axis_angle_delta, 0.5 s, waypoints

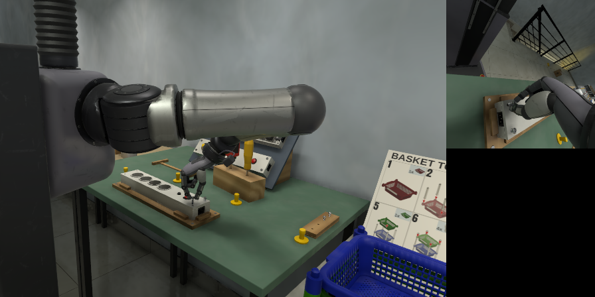R 355 -99 79, 2 -3 -100, -44 90 -3, 0, tips 13 31 105, 13 49 106, 5 37 60, -9 35 53. Base. Camera -343 -532 433, 86 43 -26, 46 -89 5

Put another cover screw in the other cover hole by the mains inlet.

position: 0.1 0.1 -0.4; rotation: -0.60 -0.80 -0.02 2.0; gripper: 0.0; thumb: 0.0 0.2 -0.1; index: 0.0 -0.2 -0.1; middle: 0.0 0.0 0.0; ring: 0.0 0.0 0.0
base: 0.0 0.0 0.0
